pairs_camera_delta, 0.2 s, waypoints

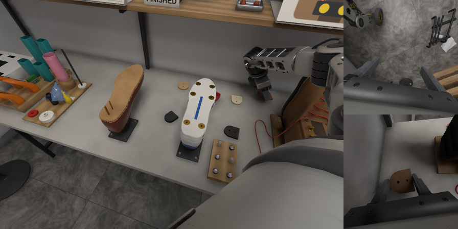R 430 -100 716, 56 55 62, -6 77 -63, 60. L -542 418 156, 0 64 77, -85 40 -33, 110. Base. Head -32 50. Camera 1304, 0 -64 -77

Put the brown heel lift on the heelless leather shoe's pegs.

R: position x=-2 y=-5 z=-6 rotation rx=-0.1 ry=+0.1 rz=+0.0 grip=-10 | base forward=+0 left=+0 turn_left=+0.0 | head pan=+0.1 tilt=+0.0
